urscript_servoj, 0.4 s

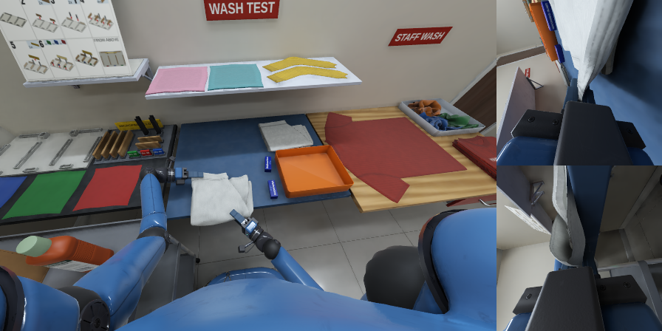R joints -30 -22 94 146 -22 -58, 406 29 791, 74 67 0, 0 0 -100, 15. L joints 19 27 63 66 -96 154, 607 182 839, 19 -89 -41, 31 45 -84, 9. Torso joints 613. Base. Head -6 52. Camera 105 -8 1532, 61 -7 -79, -11 -99 0
servoj([-0.5278, -0.3896, 1.6384, 2.5431, -0.3831, -1.0051]) # right
rq_move(215) # right
servoj([0.3299, 0.4635, 1.1049, 1.1471, -1.6829, 2.6846]) # left
rq_move(230) # left
set_torso([0.613])
set_base([0.000, 0.000, 0.0000])
set_head([-0.1058, 0.9064])

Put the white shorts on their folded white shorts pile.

rq_move(255) # right
servoj([0.3291, 0.4667, 1.1003, 1.1441, -1.6850, 2.6911]) # left
rq_move(189) # left
set_head([-0.1047, 0.9077])
